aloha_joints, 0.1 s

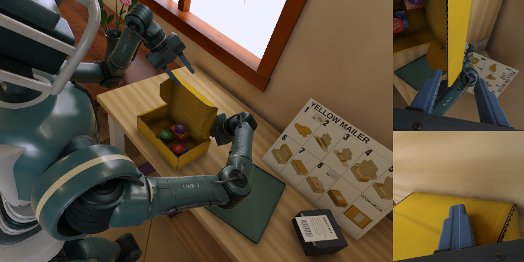R joints 73 24 -81 58 -63 74 -153, 551 -62 52, -18 63 -75, -11 -78 -62, 0. L joints 62 7 -29 116 -131 113 -42, 462 11 312, 50 -48 -72, 78 -12 62, 46. Torso joints 355. Base. Camera -24 -463 773, 56 42 -71, 73 -66 18
[1.084, 0.122, -0.502, 2.031, -2.289, 1.974, -0.737, 0.41, 1.275, 0.425, -1.416, 1.009, -1.103, 1.288, -2.669, 0.00, 0.355, 0.000, 0.000, 0.000]

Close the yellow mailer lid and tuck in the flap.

[1.308, 0.103, -0.679, 1.704, -2.090, 2.014, -0.572, 0.45, 1.274, 0.425, -1.416, 1.008, -1.102, 1.288, -2.670, 0.00, 0.356, 0.000, 0.000, 0.000]
